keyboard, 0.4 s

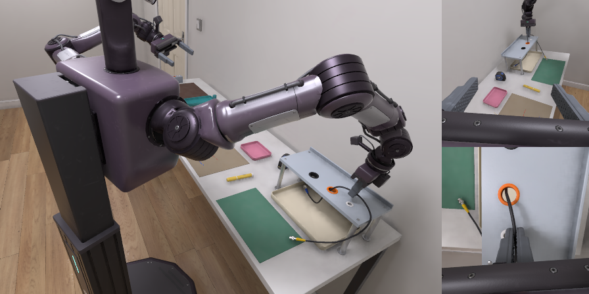R 457 533 614, -12 98 14, 81 1 59, 4. L -141 292 1114, 80 33 -49, -57 22 -79, 110. Base. Camera 719, 4 54 84, 100 -8 0

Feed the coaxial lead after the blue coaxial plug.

R> a20 f11 w18 k9 e2 l7 x4
